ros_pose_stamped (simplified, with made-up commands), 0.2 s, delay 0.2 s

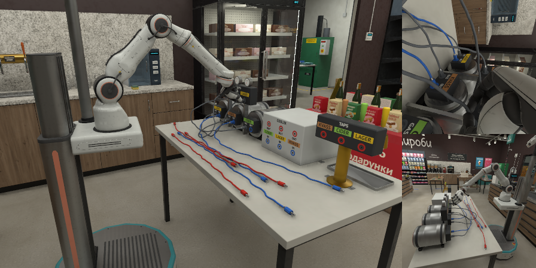R 800 229 1021, 77 13 -63, -16 99 0, 0, tips 25 53 154, 26 76 157, 9 62 103, -14 57 92, -30 55 83. Base. Camera 108 -1267 1362, 27 91 -32, 96 -29 -1
pose: {position: {x: 0.7999, y: 0.2292, z: 1.0212}, orientation: {x: -0.073, y: 0.899, z: 0.035, w: 0.431}}
gripper: {position: 0.0000}
thumb: {thumb_x: 0.0249, thumb_y: 0.0533, thumb_z: 0.1544}
index: {index_x: 0.0262, index_y: 0.0763, index_z: 0.1568}
middle: {middle_x: 0.0094, middle_y: 0.0620, middle_z: 0.1035}
ring: {ring_x: -0.0140, ring_y: 0.0571, ring_z: 0.0921}
little: {little_x: -0.0301, little_y: 0.0554, little_z: 0.0829}
base: {forward: 0.0000, left: 0.0000, turn_left: 0.000}

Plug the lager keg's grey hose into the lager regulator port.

pose: {position: {x: 0.8145, y: 0.2312, z: 1.0246}, orientation: {x: -0.072, y: 0.899, z: 0.036, w: 0.431}}
gripper: {position: 0.0004}
thumb: {thumb_x: 0.0288, thumb_y: 0.0800, thumb_z: 0.1394}
index: {index_x: 0.0319, index_y: 0.0499, index_z: 0.1398}
middle: {middle_x: 0.0095, middle_y: 0.0615, middle_z: 0.0965}
ring: {ring_x: -0.0139, ring_y: 0.0569, ring_z: 0.0856}
little: {little_x: -0.0287, little_y: 0.0564, little_z: 0.0775}
base: {forward: -0.0004, left: -0.0001, turn_left: 0.000}
